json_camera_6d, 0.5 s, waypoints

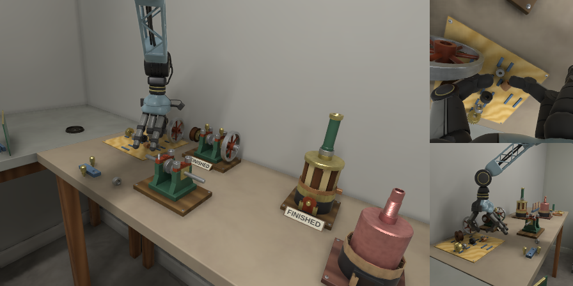R -225 -19 955, -8 93 36, -15 35 -93, 28, tips 0 -27 158, 30 124 157, 0 24 160, -30 124 157. Base. Camera 1253, 9 -93 -36
{"arm": {"position": [-0.225, -0.019, 0.955], "rotation": [0.985, 0.130, -0.111, -0.150, 0.346, -0.926], "gripper": 0.028, "thumb": [0.000, -0.027, 0.158], "index": [0.030, 0.124, 0.157], "middle": [0.000, 0.024, 0.160], "ring": [-0.030, 0.124, 0.157]}, "base": [0.000, 0.000, 0.000]}

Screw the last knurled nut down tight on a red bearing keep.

{"arm": {"position": [-0.228, 0.005, 0.964], "rotation": [0.985, 0.136, -0.109, -0.150, 0.348, -0.926], "gripper": 0.018, "thumb": [0.000, -0.022, 0.158], "index": [0.030, 0.124, 0.157], "middle": [0.000, 0.020, 0.160], "ring": [-0.030, 0.125, 0.157]}, "base": [0.000, 0.000, 0.000]}
